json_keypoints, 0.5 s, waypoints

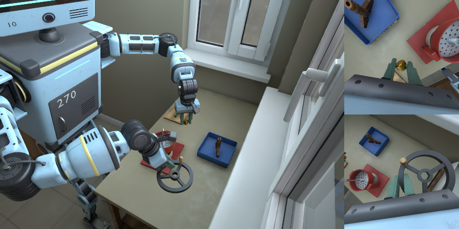R 581 -63 236, 36 38 -85, 73 -69 -1, 13. L 491 272 133, 1 0 -100, -78 -62 0, 29. Base. Camera 808 -501 877, -35 68 -64, 88 47 2
{"right": {"points": [538.1, -108.7, 337.8, 568.9, -51.4, 235.7, 592.7, -73.9, 235.5]}, "left": {"points": [490.1, 272.4, 253.4, 471.9, 256.8, 133.3, 510.2, 287.3, 133.5]}, "base": [0.0, 0.0, 0.000]}

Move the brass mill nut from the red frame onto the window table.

{"right": {"points": [537.9, -108.8, 339.0, 573.4, -55.9, 236.9, 588.2, -69.9, 236.8]}, "left": {"points": [488.2, 311.7, 224.9, 488.2, 301.3, 104.9, 490.3, 321.5, 104.9]}, "base": [0.0, -0.2, 0.000]}
